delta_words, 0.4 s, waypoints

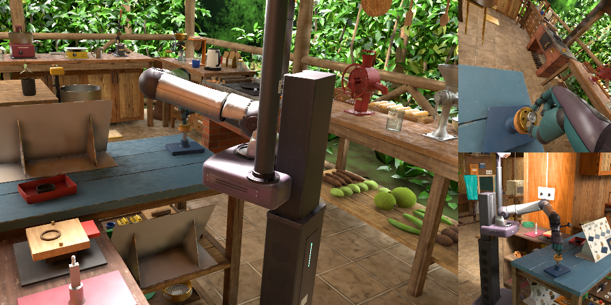R -173 482 1756, 0 100 0, 19 0 98, 16, tips 9 25 124, 16 69 125, 6 43 74, -10 40 66, -22 39 60. Base. Camera 626, 2 34 94, 100 -5 0

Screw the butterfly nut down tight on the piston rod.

R right 1 cw 12 close 16t507514497i500487497m500500497r500500497l501500497 B500500500
